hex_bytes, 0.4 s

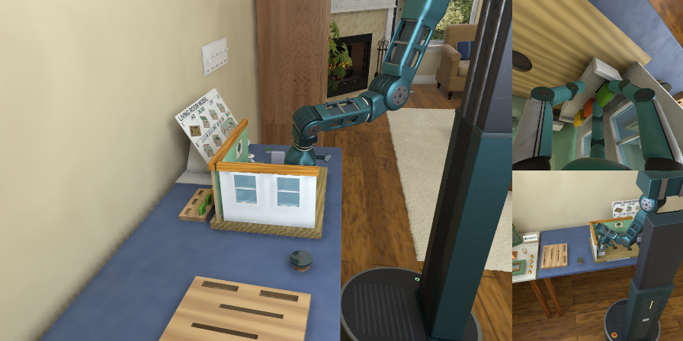R 88 539 914, -19 97 -18, -14 -20 -97, 41, tips 0 -31 152, 25 15 156, -22 13 155. Base. Camera 631, -2 44 90, 100 5 0

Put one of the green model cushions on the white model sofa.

7FC7FA80E80183F80CBDF80080080081D8077FC8138047FC800800800
